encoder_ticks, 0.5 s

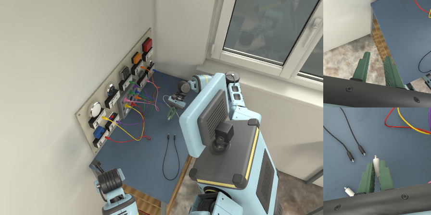R joints 125 74 -93 114 123 -56 -61, 481 -242 95, 12 70 -71, 99 -5 13, 11. L joints 153 62 -83 96 107 -96 5, 527 339 311, 35 -23 -91, -56 -83 0, 28. Torso joints 311. Base. Camera 177 586 1279, 25 -57 -78, -91 -42 1
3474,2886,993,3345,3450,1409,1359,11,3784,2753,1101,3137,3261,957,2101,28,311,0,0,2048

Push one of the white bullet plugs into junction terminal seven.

3548,2842,974,3484,2972,1523,2059,0,3784,2753,1101,3137,3260,957,2100,28,311,0,0,2048
